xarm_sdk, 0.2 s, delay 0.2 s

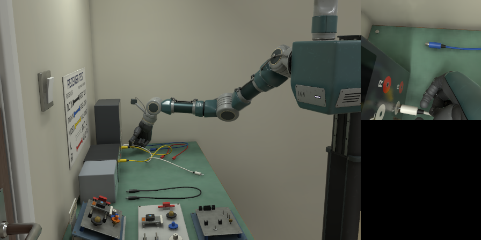R 551 -624 38, 68 26 -68, -29 -76 -58, 7, tips 17 32 107, 18 63 108, 6 44 74, -10 40 65, -21 39 59. Base. Camera 874 922 495, -34 -92 -21, -94 35 -1
arm.set_servo_cartesian([550.9, -624.2, 37.7, -139.7, -26.2, -41.5])
arm.set_gripper_position(58)
arm.move_thumb(17.4, 31.5, 106.7)
arm.move_index(18.1, 62.6, 108.1)
arm.move_middle(6.3, 43.6, 73.8)
arm.move_ring(-9.6, 39.6, 65.5)
arm.move_little(-21.3, 39.0, 59.0)
base.move(0.0, 0.0, 0.0)

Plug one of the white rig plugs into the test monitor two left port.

arm.set_servo_cartesian([551.1, -625.1, 36.5, -139.6, -26.2, -41.5])
arm.set_gripper_position(0)
arm.move_thumb(17.4, 36.5, 106.7)
arm.move_index(19.1, 53.1, 108.3)
arm.move_middle(6.3, 43.7, 74.0)
arm.move_ring(-9.5, 40.6, 66.4)
arm.move_little(-21.0, 39.1, 58.7)
